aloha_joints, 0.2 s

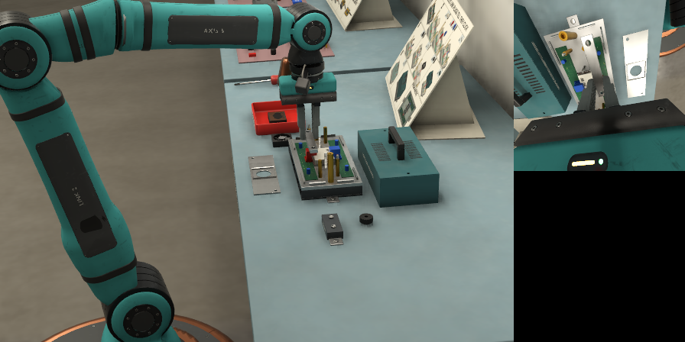R joints 7 -19 117 0 82 -76, 456 -48 107, 0 -1 -100, -94 35 0, 15. Base. Camera -268 -1447 782, 36 83 -43, 91 -42 -5
[0.117, -0.332, 2.051, -0.006, 1.425, -1.325, 0.14, 0.000, 0.000, 0.000]

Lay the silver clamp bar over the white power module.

[0.042, -0.270, 1.999, 0.001, 1.411, -1.253, 0.00, 0.000, 0.000, 0.000]
